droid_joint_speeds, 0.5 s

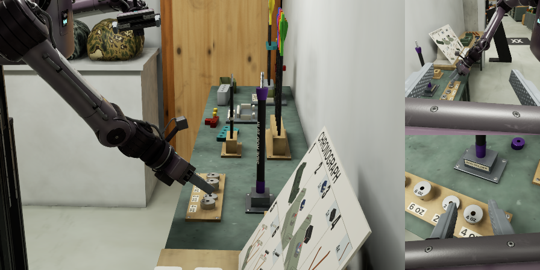R joints 70 75 -125 110 13 -15 -105, 480 -272 67, 70 31 -65, 41 -91 0, 44. L joints -49 54 48 139 -49 53 -138, 296 155 382, 9 -99 -7, -99 -8 -14, 110. Torso joints 781. Base. Camera 478 -1564 583, 0 96 -29, 100 0 -1

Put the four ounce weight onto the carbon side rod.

[-0.07, -0.12, 0.00, -0.12, 0.07, 0.00, 0.03, 0.60, 0.00, 0.00, 0.00, 0.00, 0.00, 0.00, 0.00, 0.00, 0.000, 0.000, 0.000, 0.000]
